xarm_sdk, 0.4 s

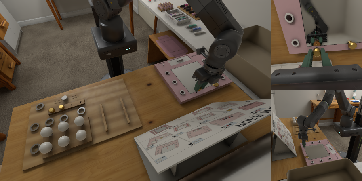R 622 261 68, 0 0 -100, -2 100 0, 22. Base. Camera 858 -136 553, -56 19 -81, 36 93 -3
arm.set_servo_cartesian([621.6, 261.4, 68.3, 180.0, -0.1, -179.0])
arm.set_gripper_position(173)
base.move(0.0, 0.0, 0.0)

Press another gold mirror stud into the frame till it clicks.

arm.set_servo_cartesian([622.5, 261.1, 59.1, 180.0, -0.1, -179.0])
arm.set_gripper_position(3)
base.move(0.1, -0.2, 0.0)
